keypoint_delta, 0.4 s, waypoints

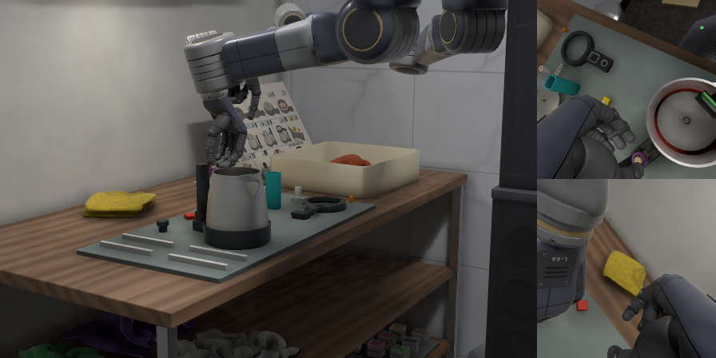R -65 205 1779, 0 100 -1, -98 0 18, 19, tips 15 23 125, 15 71 125, 6 44 74, -10 40 66, -21 39 59. L -108 290 1644, -33 91 -27, -75 -42 -50, 24, tips 15 -28 124, 21 -66 125, 4 -66 126, -12 -67 121, -28 -69 109. Base. Camera 456, 0 20 98, 100 1 0

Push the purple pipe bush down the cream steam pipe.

R500500500505500500496500501t500501499i500499500m500500500r500500500l501500500 L521518526485470466465479465t500500500i500500500m500500500r500500500l500500500 B500500500
